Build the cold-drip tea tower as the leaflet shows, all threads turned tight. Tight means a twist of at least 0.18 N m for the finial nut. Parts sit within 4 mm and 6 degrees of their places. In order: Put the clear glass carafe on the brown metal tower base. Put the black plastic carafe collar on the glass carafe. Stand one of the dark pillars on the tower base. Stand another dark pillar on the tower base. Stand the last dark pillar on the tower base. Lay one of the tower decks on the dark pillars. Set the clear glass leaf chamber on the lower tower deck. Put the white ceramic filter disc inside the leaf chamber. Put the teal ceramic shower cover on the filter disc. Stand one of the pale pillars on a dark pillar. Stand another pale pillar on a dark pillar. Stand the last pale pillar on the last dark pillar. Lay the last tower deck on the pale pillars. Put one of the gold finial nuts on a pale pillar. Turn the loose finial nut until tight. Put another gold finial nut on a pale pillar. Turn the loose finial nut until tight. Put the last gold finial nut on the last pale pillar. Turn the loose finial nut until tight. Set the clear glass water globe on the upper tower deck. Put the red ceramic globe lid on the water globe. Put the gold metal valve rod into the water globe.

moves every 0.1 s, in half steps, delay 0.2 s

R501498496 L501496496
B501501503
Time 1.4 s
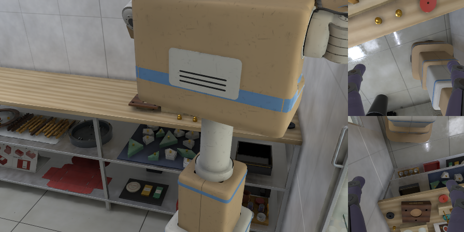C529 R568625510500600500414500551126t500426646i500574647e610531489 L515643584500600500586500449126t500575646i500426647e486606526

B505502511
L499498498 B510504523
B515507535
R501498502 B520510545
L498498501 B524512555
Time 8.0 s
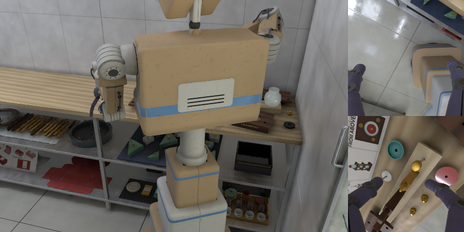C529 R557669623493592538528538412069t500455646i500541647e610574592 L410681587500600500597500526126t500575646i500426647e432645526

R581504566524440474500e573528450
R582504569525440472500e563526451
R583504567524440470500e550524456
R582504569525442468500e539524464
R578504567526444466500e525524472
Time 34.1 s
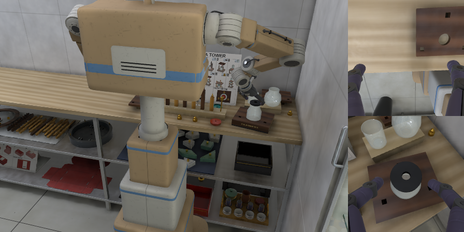C529 R594669597547574548571501430071t500456646i500543647e606589533 L424661650500600500597500474126t500575646i500426647e409624587

R487478487
hold
R498498498
hold
hold
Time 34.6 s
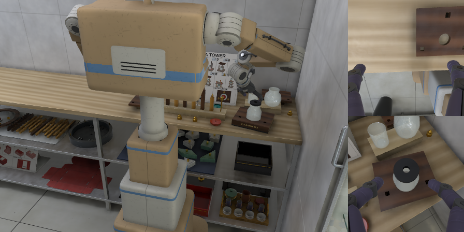C529 R591664595547574548571501430071t500456646i500543647e604593531 L424661650500600500597500474126t500575646i500426647e409624588

hold
Re503490514
Re504478530
Re502470538
Re500468542
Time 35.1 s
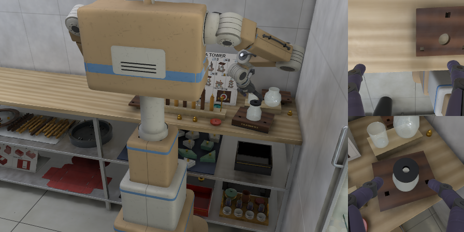C529 R591664594547574548571501430071t500456646i500543647e604591534 L424661650500600500597500474126t500575646i500426647e409624587

Re498466544
R498496498500500500500e494466544
Re492464544
Re488462549
R492496500t500507500i500493500e483468553
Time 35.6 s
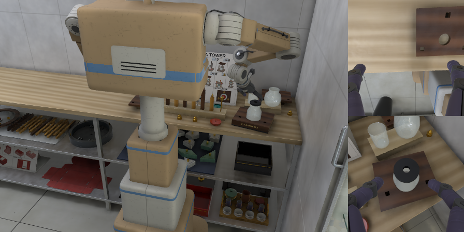C529 R591664595547574548571501430071t500456646i500543647e604582544 L424661650500600500597500474126t500575646i500426647e409624587

R472494507496494500500t500512500i500488500e473482555
R447490517494488502500t500512500i500488500e461492560
R421486524492482504500t500512500i500488500e442484577
R403482531492480504500t500503500i500496500e425472594
R400480533492478502500t500507499i500489498e415460592
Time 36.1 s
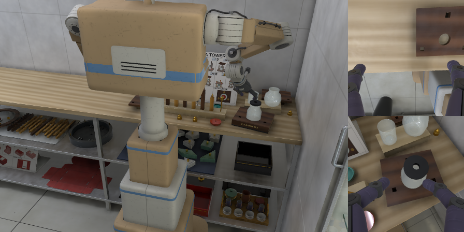C529 R581663598541577549577500436046t500469646i500532647e595577560 L424661650500600500597500474126t500575646i500426647e409624587

R400480533490478502500t500502500i500497500e414454578
R403482531490480504500t500507499i500490498e429460556
R401482531490478506500t500500501i500500501e438466539
R399482531490478506500i500502501e440466533
R401482531490478504500i500504501e443472529
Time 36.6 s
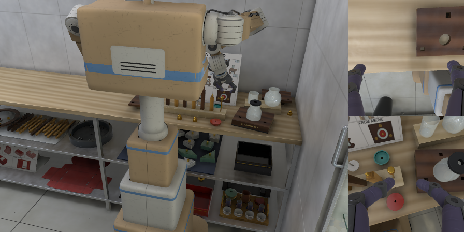C529 R555659607529582550588499452030t500476645i500522646e575567578 L424661650500600500597500474126t500575646i500426647e409625587

R407482531492478504500t500499500e453478520
R417486524494480506500
R437488519494486504500
R459490512496490504500
R480494505
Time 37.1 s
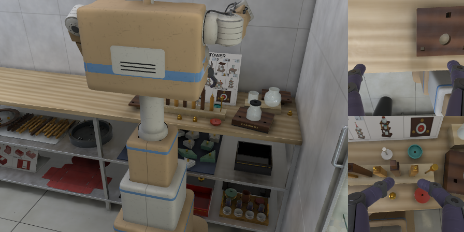C529 R533656615517586548595499468036t500473646i500526647e562562584 L424661650500600500597500474126t500575646i500426647e409624587

hold
hold
hold
hold
hold
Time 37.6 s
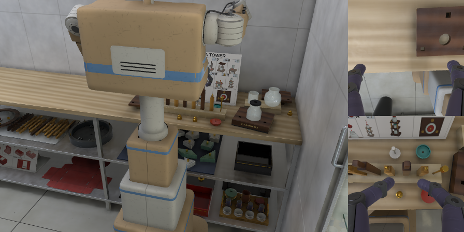C529 R530655616515587548595500470036t500473646i500526647e561562584 L424661650500600500597500474126t500575646i500426647e409624587

R504498496
hold
hold
hold
R504520510t500502499i500497499
R509544524t500507498i500491497
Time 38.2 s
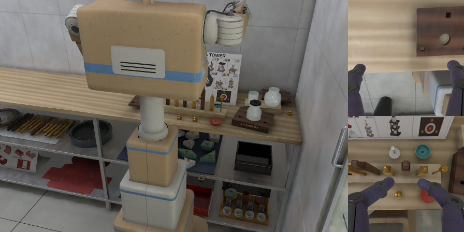C529 R531656616515587548595500470036t500473646i500526647e562562584 L424661650500600500597500474126t500575646i500426647e409624587

R514556531t500503499i500497499
R512554531500498500500t500506499i500491498
R509546526t500500501i500499501
R507534518t500498501i500503502
R504518508
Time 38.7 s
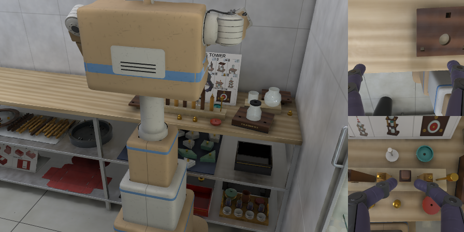C529 R533669623515587547596499471022t500480645i500518645e563571583 L424661650500600500597500474126t500575646i500426647e409624587

hold
R500498498
hold
Rt500504500i500495500
hold
Rt500504500i500495500
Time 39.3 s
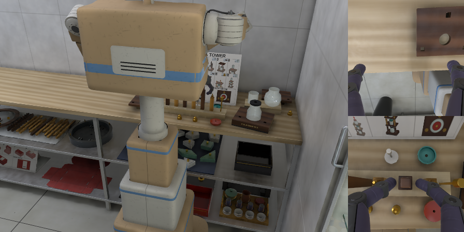C529 R534672625515587548596500471029t500477646i500523647e563573583 L424661650500600500597500474126t500575646i500426647e409624587

Rt500504500i500495500
Rt500504500i500495500
Rt500504500i500495500
Rt500503499i500493498
Rt500513494i500479490
Rt500522489i500467481
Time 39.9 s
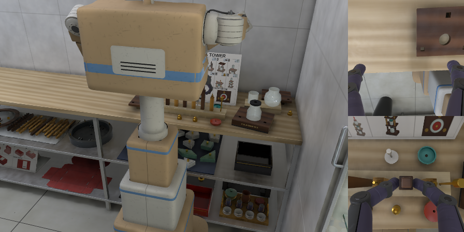C529 R534671625515587548596500471017t500483646i500516647e563573583 L424661650500600500597500474126t500575646i500426647e409624587

Rt500525487i500464478
R500494498t500525487i500464478
R500474496
R500452496
R500440498t500524488
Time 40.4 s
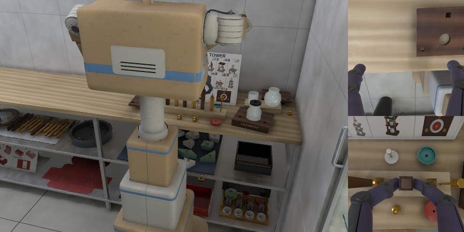C529 R534670625515587548596500471013t500484645i500514646e563572583 L424661650500600500597500474126t500575646i500426647e409624587

R500436498
R500434498
R500428496500502500500
R502414496500504498500
R504396498500506498500e502420492
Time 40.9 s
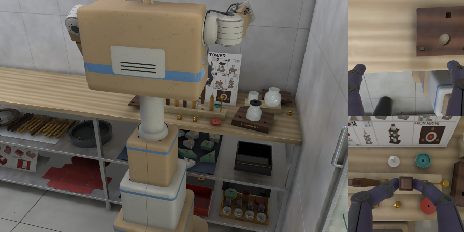C529 R534654625515587548596500471013t500484645i500514646e566560583 L424661650500600500597500474126t500575646i500426647e409624587

R520390495500506500500e515414481
R542398492500506500500e526412469
R576426488500506500500e554432455
R599460485498506500500
R611482484498506500500
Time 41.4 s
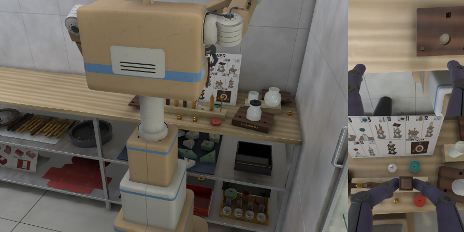C529 R542629624517586548594500466013t500484645i500514646e572539576 L424661650500600500597500474126t500575646i500426647e409624587

R615494484500506500500
R617500484500506498500
R613508484500506498500
R609522485500506498500
R607538485500506500500
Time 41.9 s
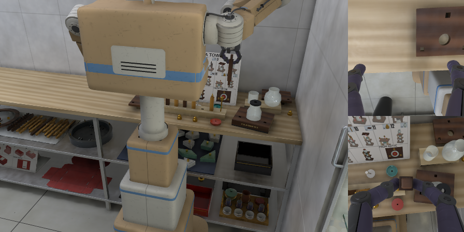C529 R572628620520587546592500461013t500484645i500514646e595541559 L424661650500600500597500474126t500575646i500426647e409624587

R595556487500506500500
R585570488502506498500
R574580488502504498500
R568584489502504500500e521566475
R554580491502504500500e513566481
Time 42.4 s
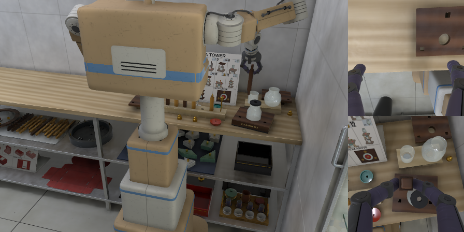C529 R597644617522587545590499457013t500484645i500514646e606554546 L424661650500600500597500474126t500575646i500426647e409624587

R540572494e506554492
R520558497
R506546498500502500500
R496522500
R494504500
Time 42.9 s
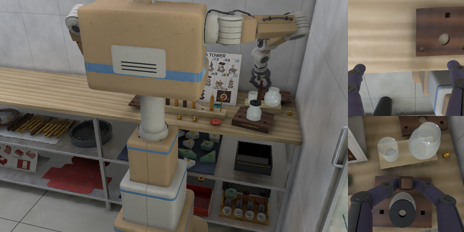C529 R607662616523587544589499454013t500484645i500514646e607566544 L424661650500600500597500474126t500575646i500426647e409624587

hold
hold
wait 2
R496496500
R492496500
hold
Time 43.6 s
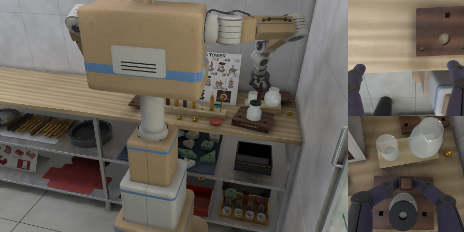C529 R607663616523587544589499454013t500484645i500514646e607567544 L424661650500600500597500474126t500575646i500426647e409624587

hold
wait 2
R498498500
R498502500500502500500
R498506500
R498508500
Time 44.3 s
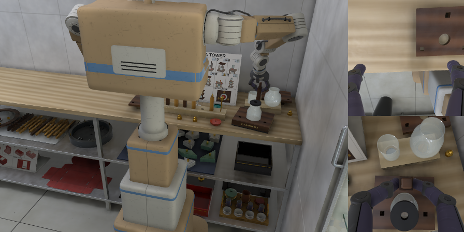C529 R606664616523587544589499454013t500484645i500514646e606567545 L424661650500600500597500474126t500575646i500426647e409624587

R498508498
R498508496
R498508498
R498508498
R498508498
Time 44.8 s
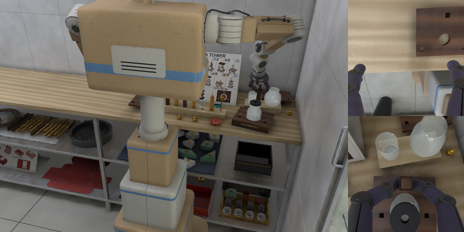C529 R606667617524587544588499453013t500484645i500514646e606569546 L424661650500600500597500474126t500575646i500426647e409624587

R498508498
R498508498
R498508498
R498508498
R496508498
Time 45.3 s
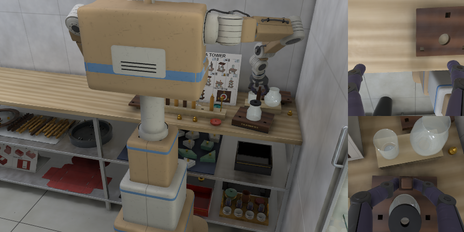C529 R606670617524587544588499453013t500484645i500514646e605571547 L424661650500600500597500474126t500575646i500426647e409624587

R496506498
R498502498
hold
hold
R498496498
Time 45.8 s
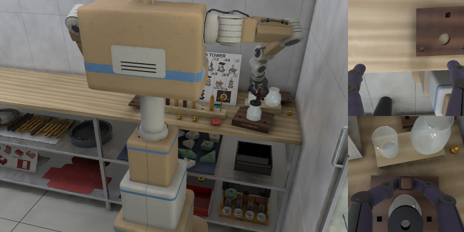C529 R606672617524587544588499453013t500484645i500514646e605572547 L424661650500600500597500474126t500575646i500426647e409624587

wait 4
R498498498t500518492i500473487
R498500498t500505498i500492497
Rt500499500i500501500
Rt500497500i500503500
Rt500495500i500506500
Rt500490501i500511500
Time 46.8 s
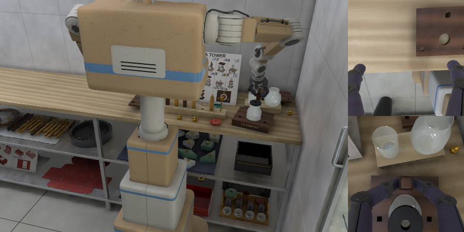C529 R606672617524587544588499453016t500483645i500516646e605572547 L424661650500600500597500474126t500575646i500426647e409624587

Ri500509500
Rt500495500
Rt500499500i500502500
hold
hold
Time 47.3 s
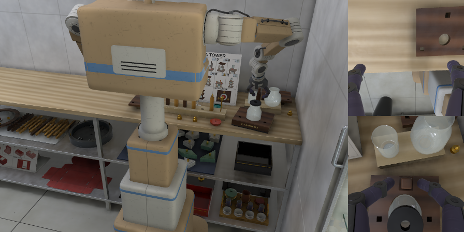C529 R606672617524587544588499453036t500473646i500526646e605572547 L424661650500600500597500474126t500575646i500426647e409624587

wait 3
R498492496
R491474486
R485456477
R479442471
R473440471
R455454484496496500500
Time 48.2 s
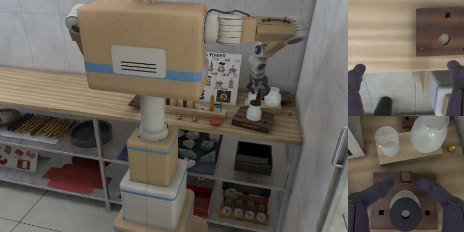C529 R604665613524587544589499453036t500473646i500526646e607568543 L424661650500600500597500474126t500575646i500426647e409624587

R436472499492494502500
R412482510490492504500
R399486515488492505500
R391488515486490505500
R393488515488490505500e446486581
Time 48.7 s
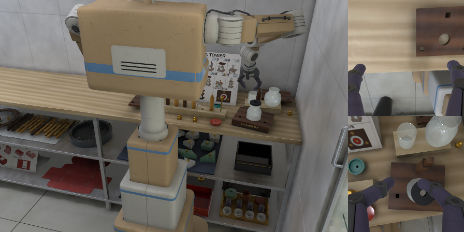C529 R586658613519590540591499458036t500473646i500526646e604564551 L424661650500600500597500474126t500575646i500426647e409624587

R395488515488490505500e442488577
R407488513488492505500e443492565
R430490508492494504500
R450492507494496502500
R476496501
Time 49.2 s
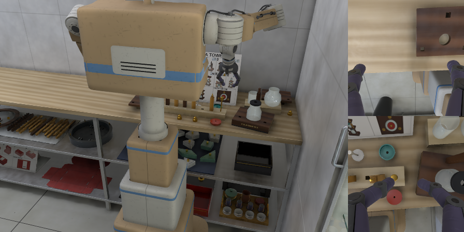C529 R561656616513594532594499466036t500473646i500526646e590562567 L424661650500600500597500474126t500575646i500426647e409624587

hold
hold
hold
hold
hold
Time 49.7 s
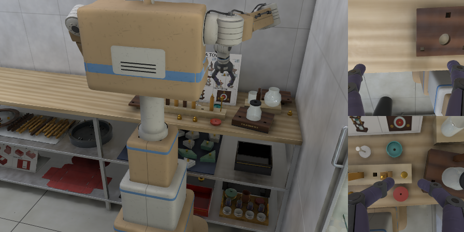C529 R558656617512594531594499466036t500473646i500526646e588562569 L424661650500600500597500474126t500575646i500426647e409624587

R500498498
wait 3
B500505500
B499517500
B499533500
B499546501
B499553501
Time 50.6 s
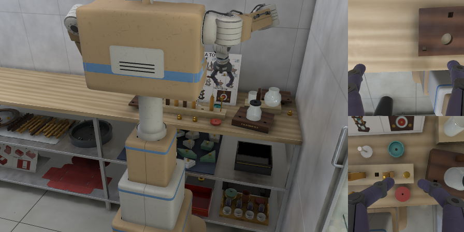C529 R553656618512594531594499466036t500473646i500526646e581562571 L418661651499600500597501474126t500575646i500426647e402624589

R498496498 B498553501
B498545501
B499532501
B500516501
hold
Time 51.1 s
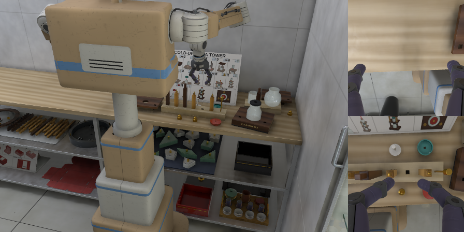C529 R527655624513594531594498467036t500473646i500526646e558562576 L392662657501600500597499475126t500575646i500426647e379624594

hold
hold
hold
R470492503498498500500 L496498498
R444490507494496502500
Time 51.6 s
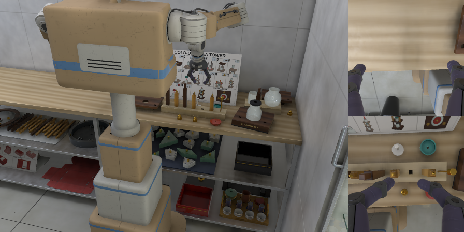C529 R527656624512594531594499467036t500473646i500526646e557562577 L393661657500600500597500475126t500575646i500426647e378624594

R424488509492494504500
R420488510492492504500
R432488509494492502500
R454490504496496502500
R476492501
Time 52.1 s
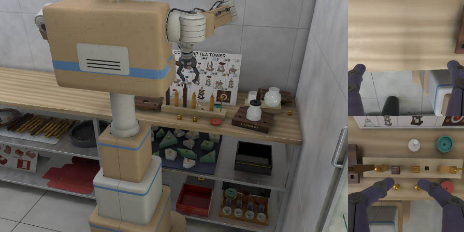C529 R510654627508596526596499472036t500473646i500526646e546561585 L393661657500600500597500475126t500575646i500426647e378624594

hold
hold
hold
hold
R504524504
